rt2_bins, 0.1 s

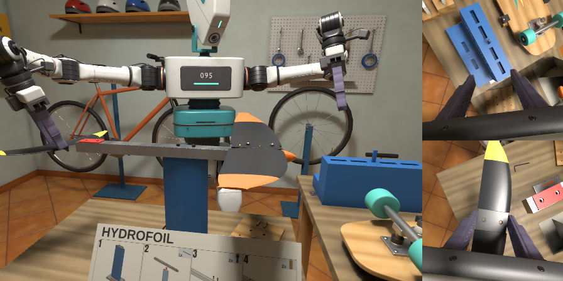R 449 -457 379, -23 25 -94, 74 68 0, 59. L 457 392 481, 34 7 -94, 79 -56 25, 72. Base. Camera 1201 -92 588, -96 10 -27, 10 99 1

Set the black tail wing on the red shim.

0 130 133 135 128 128 143 157 128 128 128 128 128 128 113 128 128 128
